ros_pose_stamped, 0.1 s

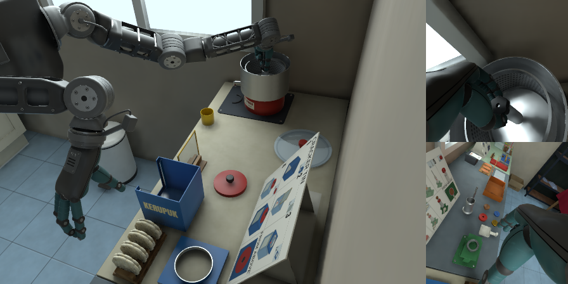R 629 29 395, 5 11 -99, 35 -93 -9, 96, tips 15 -12 123, 21 106 124, 4 106 125, -13 107 122. L 210 879 199, 1 0 -100, 86 -50 0, 30, tips 15 -25 124, 24 -70 126, 6 -70 125, -10 -40 65. Camera 1111 -12 920, -62 41 -67, 60 79 -7
right_pose: {position: {x: 0.6290, y: 0.0294, z: 0.3948}, orientation: {x: -0.983, y: -0.175, z: -0.036, w: 0.050}}
right_gripper: {position: 0.0960}
right_thumb: {thumb_x: 0.0149, thumb_y: -0.0120, thumb_z: 0.1231}
right_index: {index_x: 0.0211, index_y: 0.1056, index_z: 0.1242}
right_middle: {middle_x: 0.0039, middle_y: 0.1063, middle_z: 0.1253}
right_ring: {ring_x: -0.0126, ring_y: 0.1067, ring_z: 0.1216}
left_pose: {position: {x: 0.2099, y: 0.8787, z: 0.1991}, orientation: {x: -0.867, y: -0.498, z: -0.003, w: 0.000}}
left_gripper: {position: 0.0299}
left_thumb: {thumb_x: 0.0147, thumb_y: -0.0251, thumb_z: 0.1242}
left_index: {index_x: 0.0236, index_y: -0.0703, index_z: 0.1255}
left_middle: {middle_x: 0.0061, middle_y: -0.0697, middle_z: 0.1251}
left_ring: {ring_x: -0.0103, ring_y: -0.0398, ring_z: 0.0650}

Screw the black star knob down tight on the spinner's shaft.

right_pose: {position: {x: 0.6286, y: 0.0288, z: 0.3947}, orientation: {x: -0.983, y: -0.175, z: -0.035, w: 0.050}}
left_pose: {position: {x: 0.2077, y: 0.8789, z: 0.1993}, orientation: {x: -0.953, y: -0.303, z: -0.003, w: 0.000}}
left_gripper: {position: 0.0149}
left_thumb: {thumb_x: 0.0151, thumb_y: -0.0327, thumb_z: 0.1226}
left_index: {index_x: 0.0235, index_y: -0.0662, index_z: 0.1245}
left_middle: {middle_x: 0.0062, middle_y: -0.0661, middle_z: 0.1241}
left_ring: {ring_x: -0.0103, ring_y: -0.0399, ring_z: 0.0620}
